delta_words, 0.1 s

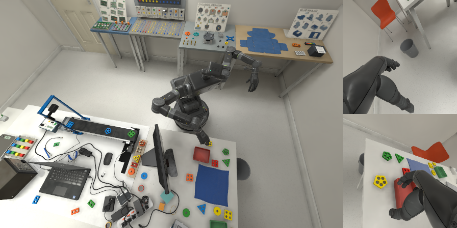R 221 1061 318, -1 100 0, 70 0 -72, 64, tips 15 7 124, 24 87 125, 6 86 125, -10 40 66, -21 39 59. L 762 1090 889, 0 100 0, 4 0 100, 96, tips 15 12 123, 21 -106 124, 4 -106 125, -13 -107 122, -28 -104 102. Base. Camera 1163, -3 88 47, 100 3 0

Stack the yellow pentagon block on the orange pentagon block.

R right 40 down 21 near 4 cw 1 open 1t500500500i500500500m500500500r500500500l500500500 L right 0 tipaway 0 B500500500
